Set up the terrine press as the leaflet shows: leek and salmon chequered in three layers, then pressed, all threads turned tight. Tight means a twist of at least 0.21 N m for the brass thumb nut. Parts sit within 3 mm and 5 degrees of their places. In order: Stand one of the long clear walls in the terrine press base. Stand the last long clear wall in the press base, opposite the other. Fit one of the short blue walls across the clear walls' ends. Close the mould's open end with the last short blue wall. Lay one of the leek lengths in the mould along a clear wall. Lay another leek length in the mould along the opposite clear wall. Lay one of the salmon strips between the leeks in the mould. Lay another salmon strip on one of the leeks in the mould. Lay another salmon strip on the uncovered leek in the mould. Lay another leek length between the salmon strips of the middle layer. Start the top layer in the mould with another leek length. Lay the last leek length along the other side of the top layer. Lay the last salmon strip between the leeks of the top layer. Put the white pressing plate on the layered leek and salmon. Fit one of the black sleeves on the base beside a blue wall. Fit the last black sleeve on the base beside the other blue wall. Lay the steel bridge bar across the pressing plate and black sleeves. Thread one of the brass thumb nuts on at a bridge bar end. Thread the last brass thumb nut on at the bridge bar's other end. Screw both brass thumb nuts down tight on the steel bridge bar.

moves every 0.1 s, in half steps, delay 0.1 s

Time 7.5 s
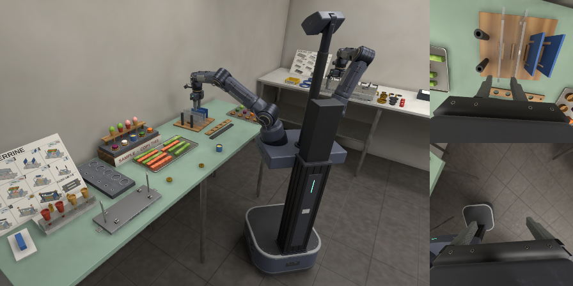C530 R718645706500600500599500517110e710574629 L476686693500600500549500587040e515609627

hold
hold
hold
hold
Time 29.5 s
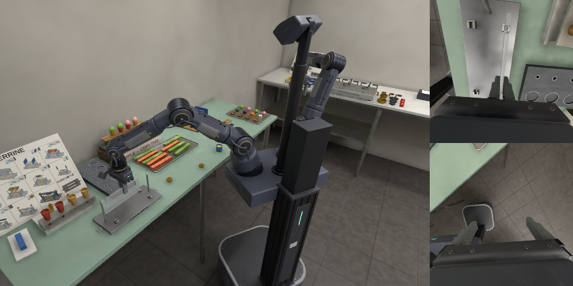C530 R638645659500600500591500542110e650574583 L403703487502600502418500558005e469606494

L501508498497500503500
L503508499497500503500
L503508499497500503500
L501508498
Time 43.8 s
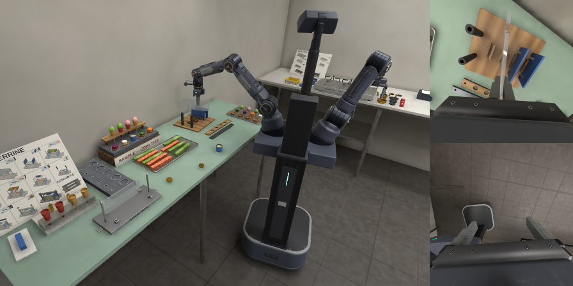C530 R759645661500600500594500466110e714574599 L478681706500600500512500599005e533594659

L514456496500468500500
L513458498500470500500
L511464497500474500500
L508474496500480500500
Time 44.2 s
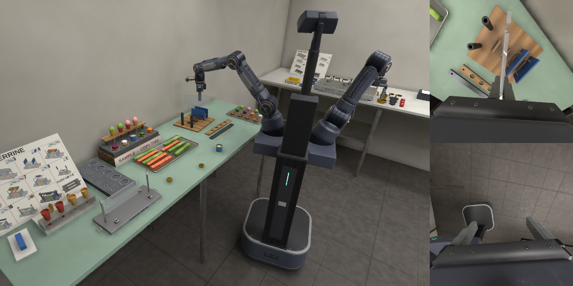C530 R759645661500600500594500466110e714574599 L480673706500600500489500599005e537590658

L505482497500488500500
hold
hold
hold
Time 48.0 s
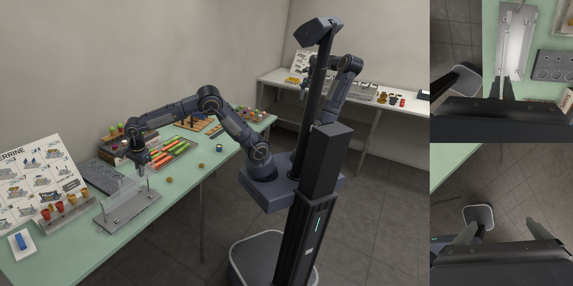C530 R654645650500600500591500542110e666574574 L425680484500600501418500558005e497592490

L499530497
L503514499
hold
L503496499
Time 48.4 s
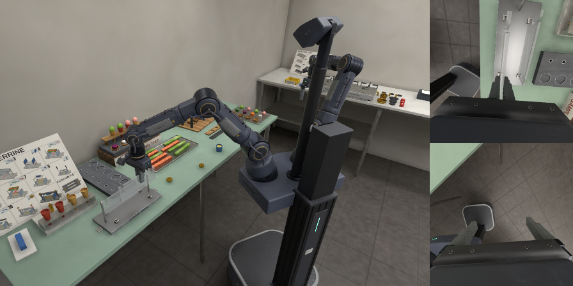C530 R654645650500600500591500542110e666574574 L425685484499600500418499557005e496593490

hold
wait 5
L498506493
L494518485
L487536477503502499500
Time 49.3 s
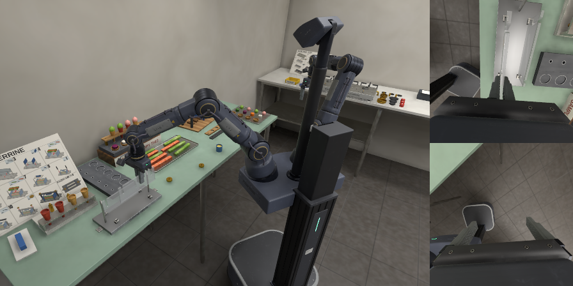C530 R654645650500600500591500542110e666574574 L424687483500600500418499557005e494594490

L480550470503502497500
L480554470
L485546476
L492536485500500500500
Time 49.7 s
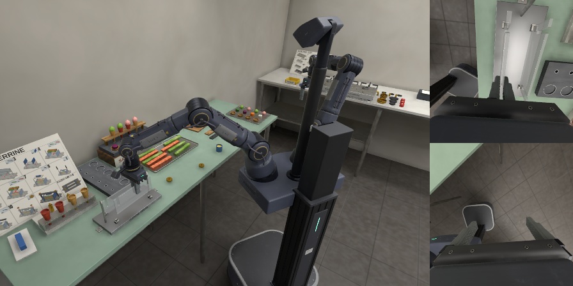C530 R654645650500600500591500542110e666574574 L419698477502600502418500558005e488603486

L500524494
L503514499
L503506499
L503504499
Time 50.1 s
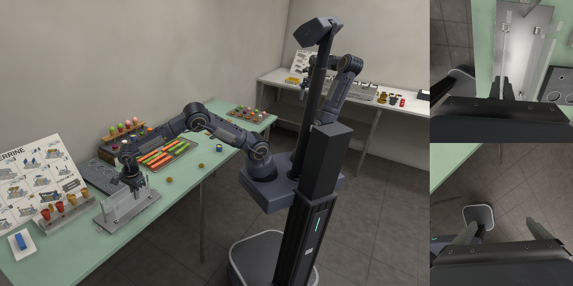C530 R654645650500600500591500542110e666574574 L419702476502600502418500558005e486606486

L503506499
L501504498
L501502496
L501504498499500502500
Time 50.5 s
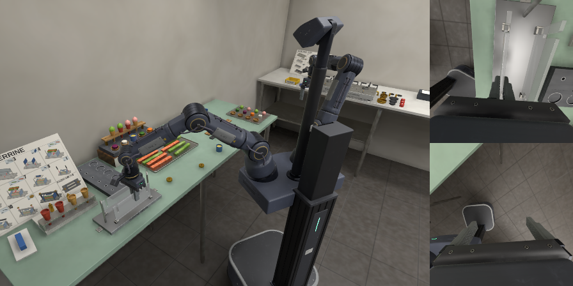C530 R654645650500600500591500542110e666574574 L419703476502600502418500558005e485607485

L503508499
L504508501497500501500
L504508501497500501500
L503504499497500501500
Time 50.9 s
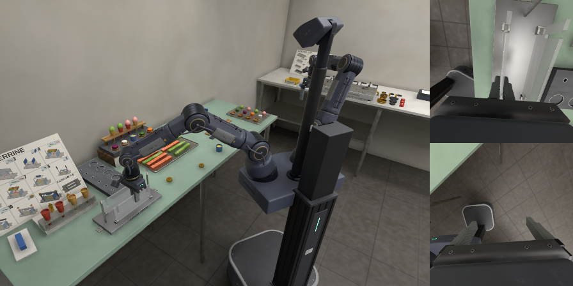C530 R654645650500600500591500542110e666574574 L419706476500600501418500558005e485607486

L503502499
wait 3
L503498499500500500514
hold
hold
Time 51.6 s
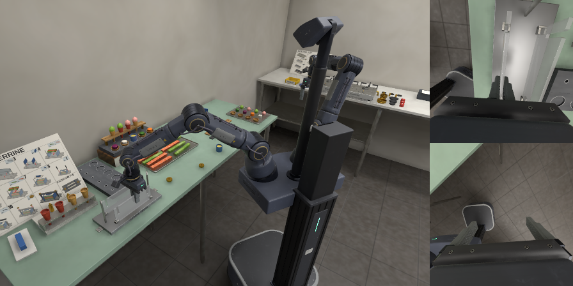C530 R654645650500600500591500542110e666574574 L419706476500600500418500558005e485607486

hold
hold
hold
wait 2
L502486501e506494494
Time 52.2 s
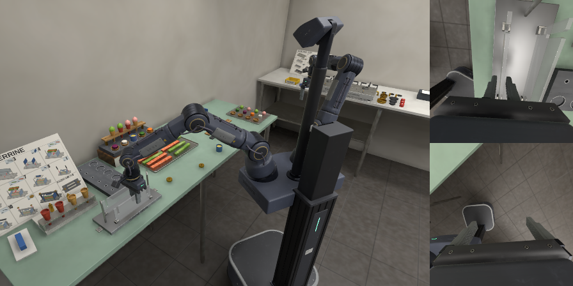C530 R654645650500600500591500542110e666574574 L419706476500600500418500558019e485607486

L502470501
L503446499500502500500
L502428501500506500500
L500432506500516500500
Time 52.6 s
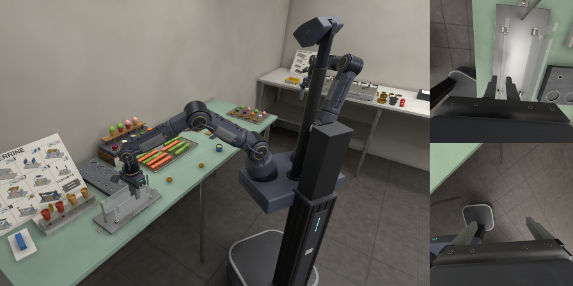C530 R654645650500600500591500542110e666574574 L419696476500600500420500559019e488602486

L499448510500526500500
L499464510500532500500
L501476511500534500520
L499480510500536500500
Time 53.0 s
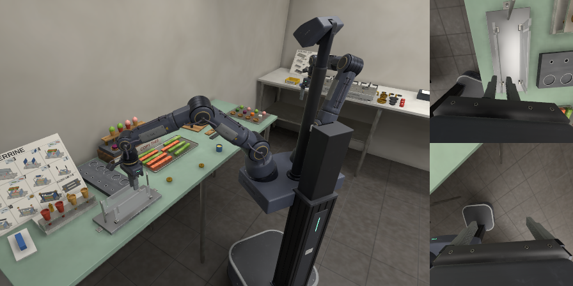C530 R654645650500600500591500542110e666574574 L418687479500600500435500576019e490599487

L498478512502534501500
L498478512502534501500
L501480511500532500500
L501482511500532500500
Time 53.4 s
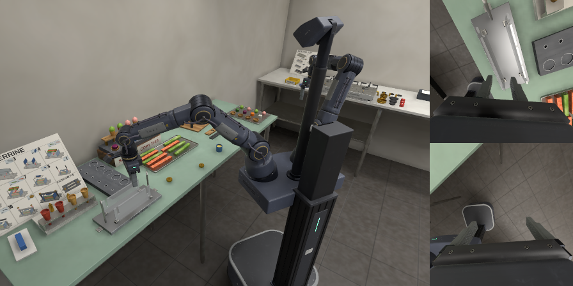C530 R654645650500600500591500542110e666574574 L418683481500600500457500590039e491598487

L499482510500530500500
L501486504500520500500
L501492503500510500500
L502494501500506500500
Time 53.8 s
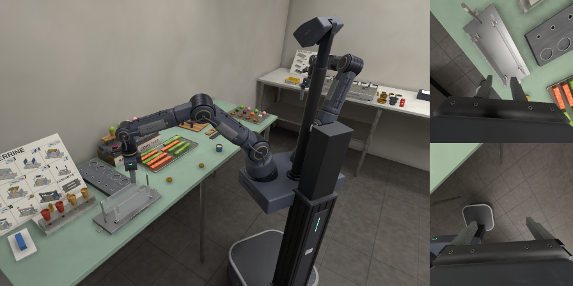C530 R654645650500600500591500542110e666574574 L417680483500600500472500596039e492598488

hold
L502498501
hold
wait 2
B503498496
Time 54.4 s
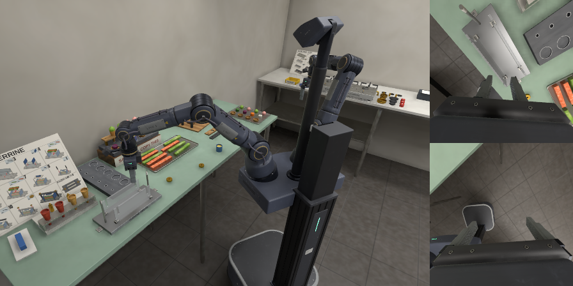C530 R654645650500600500591500542110e666574574 L417680483500600500473500596039e491598488

B511493485
B522485470
B533477455
B541471444
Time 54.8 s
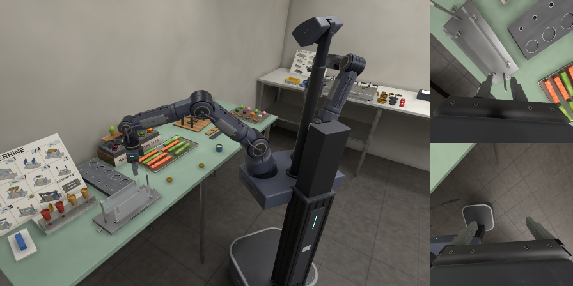C530 R667644655500600500594500534110e672574579 L417680509500600501481500598039e491598508

B547466436
B548465434
B545467437
B542470442
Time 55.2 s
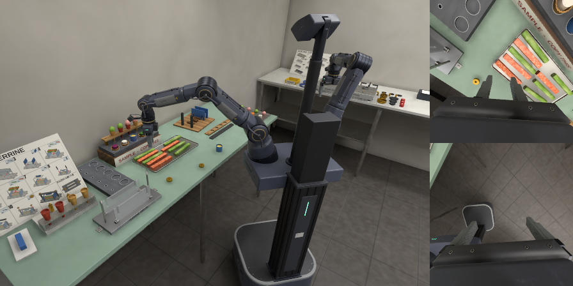C530 R698645666500600500599500515110e688574589 L424680571500600500501500600039e497598554

B535476452
B524483467
B512491482
B507497490
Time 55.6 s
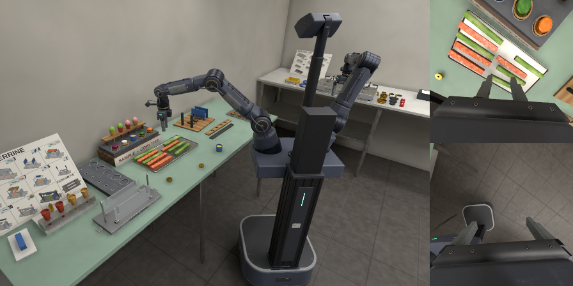C530 R717645668500600500600500505110e698574592 L434680603500600499511501599039e504598579

B514498483
B528495468
B541491453
B549488443
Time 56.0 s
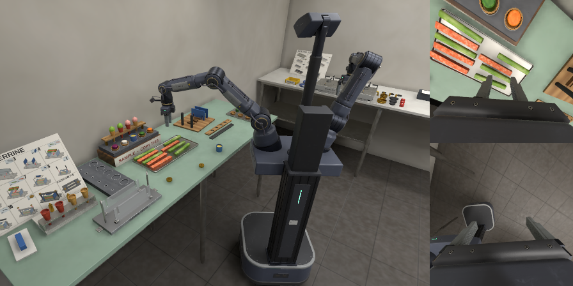C530 R726644669500600500600500495110e702574597 L439681631501600500521500598039e507598601

B553486436
B557486431
B554487434
B548488442
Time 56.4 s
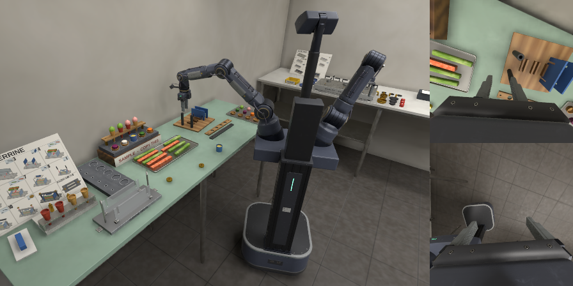C530 R751645670500600500597500476110e712574603 L462680690500600500539500592039e522598646

B540490452
B528494467
B513498484
hold
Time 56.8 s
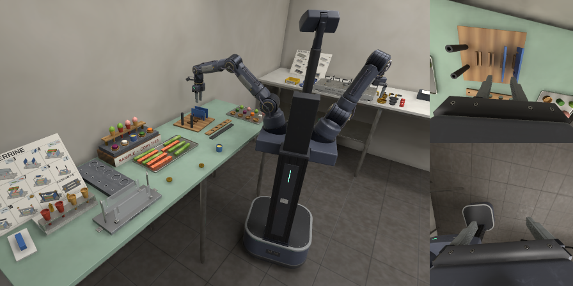C530 R764645668500600500594500466110e718574605 L478680718500600499549501587039e533598668

hold
hold
hold
R503500499 L503498499
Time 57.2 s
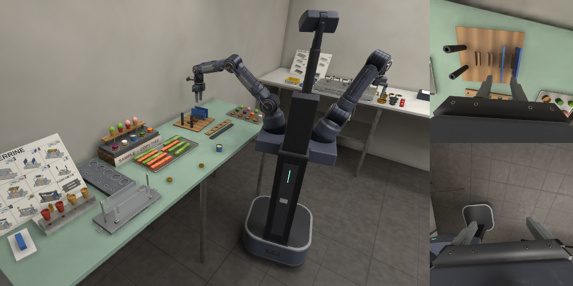C530 R763645668500600500594500466110e718574606 L478680718500600500549500587039e533598668

hold
L499498496
hold
hold
L500508500
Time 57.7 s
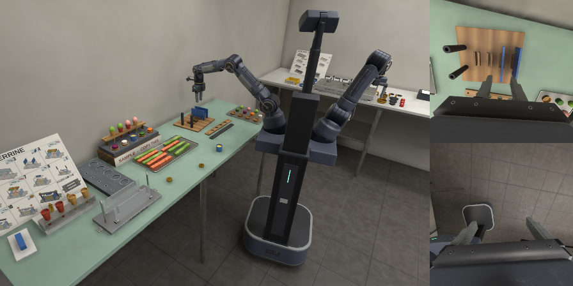C530 R763645668500600500594500466110e718574605 L478680717500600500549500587039e533598668

L498522499
R501500498 L493542502
L492554504500498500500
L492558504
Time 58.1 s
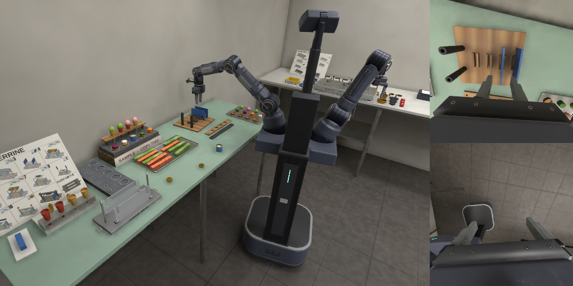C530 R763645668500600500594500466110e718574605 L477687718501600500549500587039e530602670

L493550502
L497540501
L500532500
L501532498
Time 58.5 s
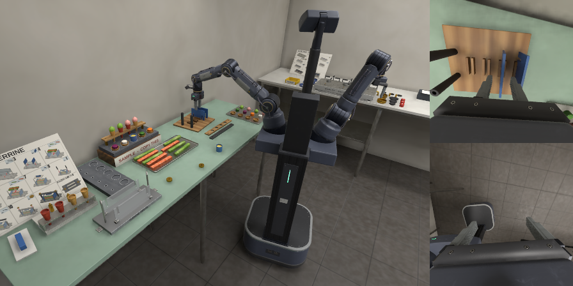C530 R763645668500600500594500466110e718574605 L475698719501600500548500588039e528607672

L501530498
L501522498
L501512498
L503506497
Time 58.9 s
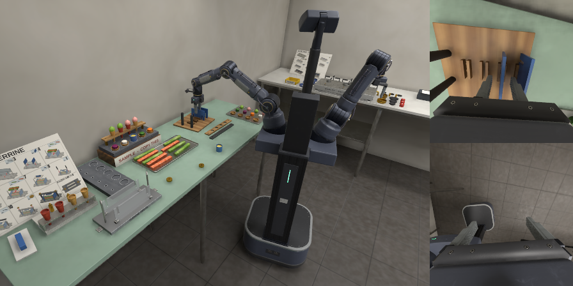C530 R763645668500600500594500466110e718574605 L475704719500600500548500588039e526609673

hold
hold
L501496498500500500460
hold
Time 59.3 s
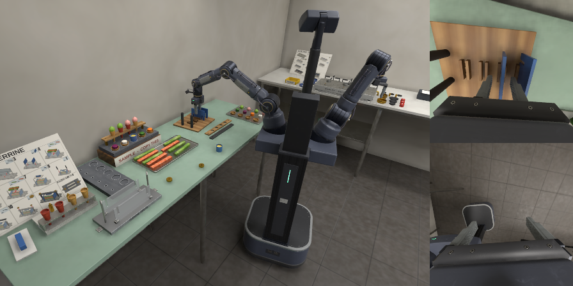C530 R763645668500600500594500466110e718574605 L476705719500600500548500588039e526609673

L501498498
hold
hold
hold
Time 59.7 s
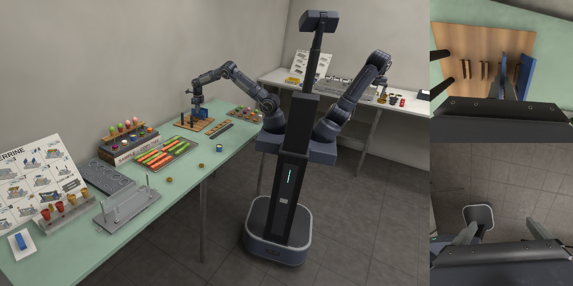C530 R763645668500600500594500466110e718574605 L475705719501600499548500588005e526609673

hold
hold
L501484498
L501466498
L501440498502504501500
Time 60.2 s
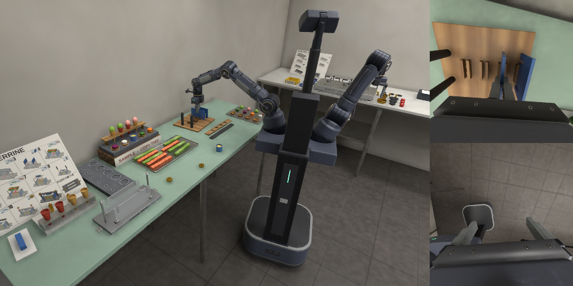C530 R763645668500600500594500466110e718574605 L475701719501600499548500588005e527608673

L503420499502512501500
L506416500500522500500
L508430501500530500500e513476485
L509444503500536500500e509482486
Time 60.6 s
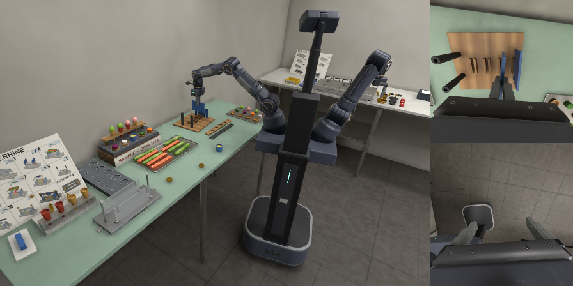C530 R763645668500600500594500466110e718574605 L476685720500600500561500579005e531601670

L508454501500536500500e508486490
L508460501500536500500
L508466501500536500500
L508472503500536500500
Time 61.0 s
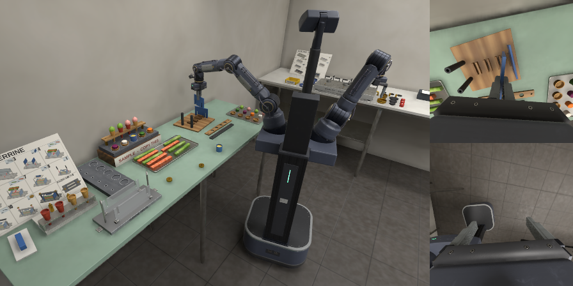C530 R763645668500600500594500466110e718574606 L478677720500600500580500559005e533598668

L508474501500536500500
L510474501500534500500
L509474503500534500500
L508474503500534500500
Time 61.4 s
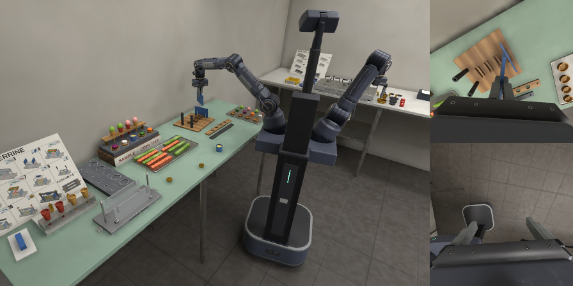C530 R763645668500600500594500466110e718574606 L480671721500600500594500535005e534597667

L506478500500530500500
L506482500500522500500
L504488499500514500500
hold
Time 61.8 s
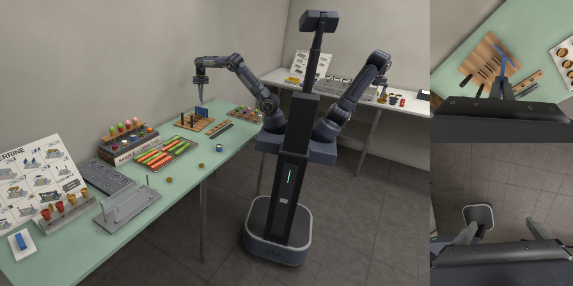C530 R763645668500600500594500466110e718574606 L481668722500600500598500519005e535596667

hold
hold
B498501502
B492503510
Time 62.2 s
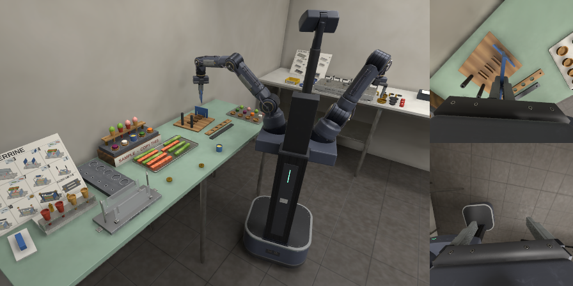C530 R763645668500600500594500466110e717574605 L481668721500600500598500518005e534596666

B483505521
B474508532
B467511542
B459513553
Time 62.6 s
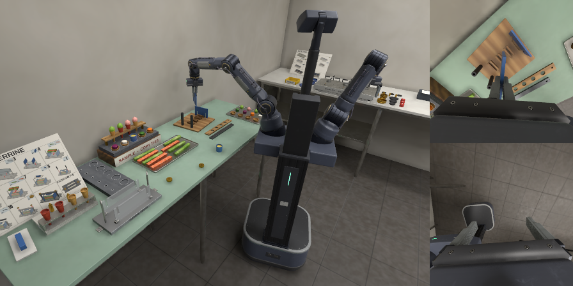C530 R751645671500600500597500475110e711574604 L465668698500600500596500527005e523595648

B452515561
B447516567
B444516571
B441517575
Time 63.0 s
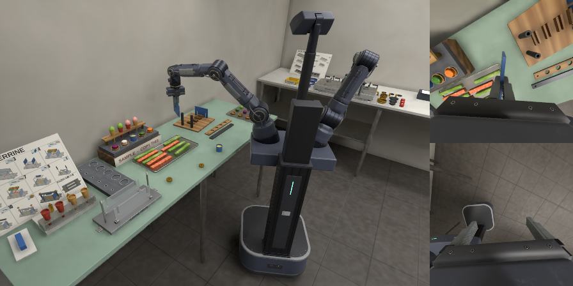C530 R723644673500600500600500494110e698574600 L437668642500600500589500546005e505596606

B439518578
B439518578
B441517574
B442516573
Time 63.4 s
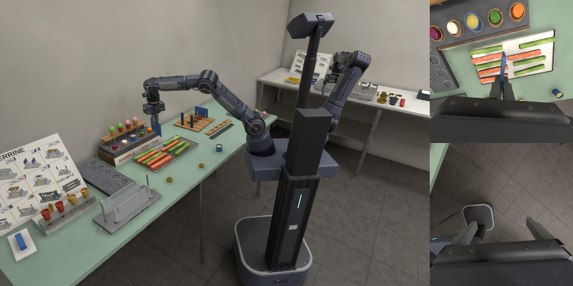C530 R690645669500600500598500518110e683574592 L420668572500600500576500565005e495596552

B447515567
B452515561
B459513552
B466511544
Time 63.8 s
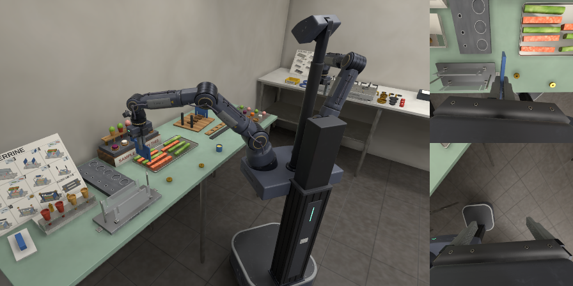C530 R667644660500600500593500536110e674574583 L419668514500600500562500578005e496595508

B474508534
B482506523
B491503512
L501498503
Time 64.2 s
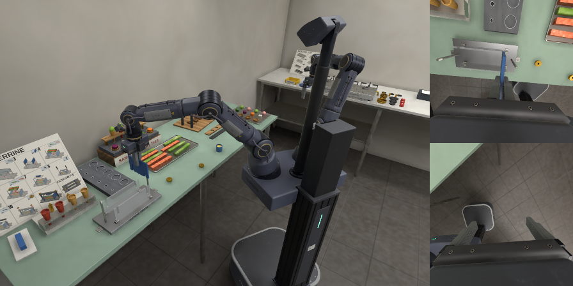C530 R658644655500600500590500543110e670574579 L422668491500600500556500583005e499595491

hold
hold
hold
hold
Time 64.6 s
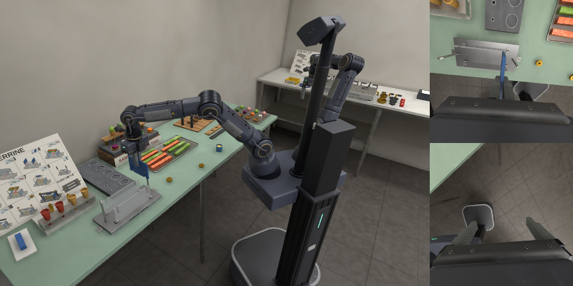C530 R657645656500600500590500543110e670574579 L422668491500600500556500583005e499596491

hold
L502500501
L501508503
L501522504
L499540510500502500500
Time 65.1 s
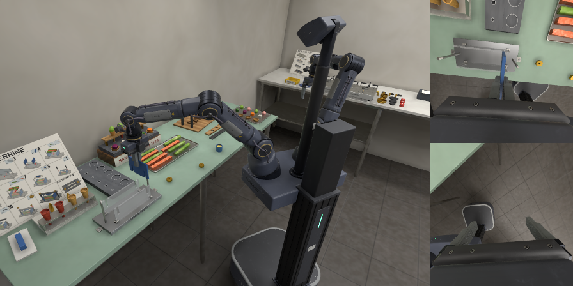C530 R657645656500600500590500543110e670574579 L422669492500600500556500583005e498596491

L497554514500504500500
L497548514
L497528508501502503500
L501512503
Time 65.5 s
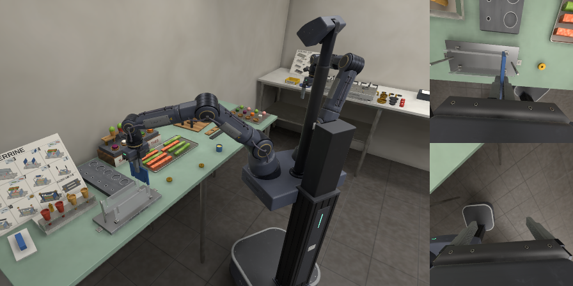C530 R657645656500600500590500543110e670574579 L421680495501600500558500582005e495599491

hold
hold
hold
hold
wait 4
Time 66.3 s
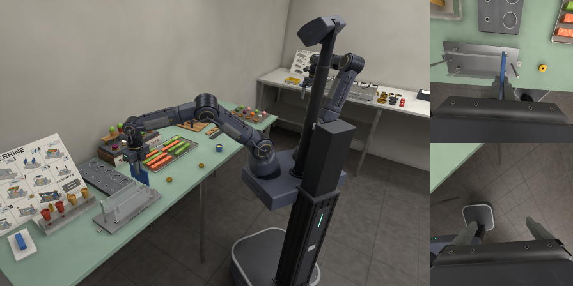C530 R657645656500600500590500543110e670574579 L421681495500600500558500582005e495599491

L502508501
L500518500
L500524500
L503526499
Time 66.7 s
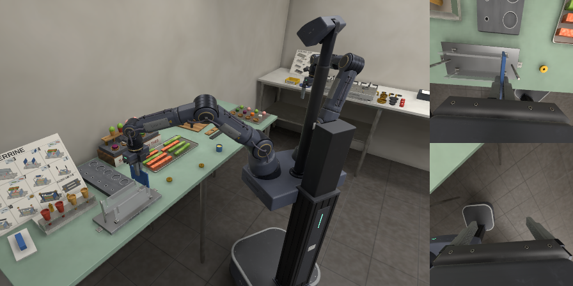C530 R657645656500600500590500543110e670574579 L420684495500600500558500582005e494600491

L503534499
L503542499
L503536499
L503524499
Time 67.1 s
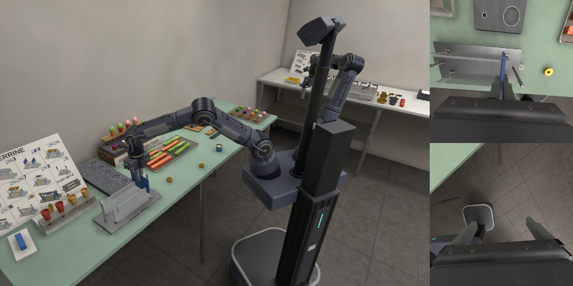C530 R657645656500600500590500543110e670574579 L420692495500600500558500582005e493603491

L503524499
L502530501
L502536501
L502534501
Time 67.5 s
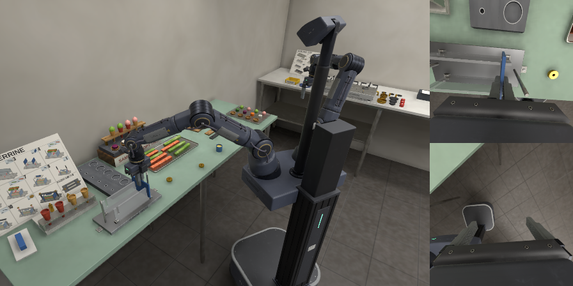C530 R657645656500600500590500543110e670574579 L420700495500600500558500582005e490606490

L503524499
L503514499
L503504499
hold
